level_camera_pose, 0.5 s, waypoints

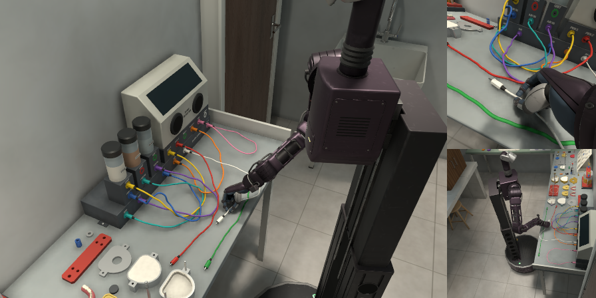R 25 1000 917, -18 91 -38, -90 0 43, 0, tips 14 33 102, 16 47 103, 6 36 58, -8 34 52, -17 33 48. Base. Camera 1012, 0 62 79, 100 0 0
R506750479482591462410500543000t500500500i500500500m500500500r500500500l500500500 B500500500

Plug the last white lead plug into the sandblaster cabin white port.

R506744478476587458413500549001t499497501i497504501m500500499r500501498l500501498
